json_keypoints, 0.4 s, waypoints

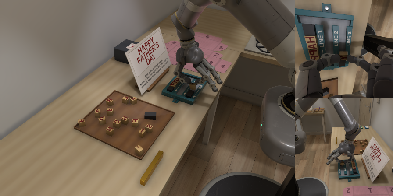R 430 -198 57, -25 4 -97, -96 14 25, 17, tips 0 -22 158, 30 105 171, 0 18 160, -30 105 171. Camera 294 713 697, 28 -73 -63, -93 -36 0
{"arm": {"points": [459.8, -201.9, 173.6, 447.6, -200.2, 52.8, 412.6, -195.0, 61.9], "thumb": [0.0, -21.8, 157.6], "index": [30.3, 105.4, 170.6], "middle": [0.0, 18.0, 160.0], "ring": [-30.3, 105.1, 170.7]}}

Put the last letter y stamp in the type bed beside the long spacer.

{"arm": {"points": [460.1, -202.5, 163.1, 441.0, -199.8, 44.1, 420.2, -196.8, 49.5], "thumb": [0.0, -20.3, 156.5], "index": [30.3, 105.5, 170.6], "middle": [0.0, 14.0, 158.4], "ring": [-30.3, 105.6, 170.5]}}
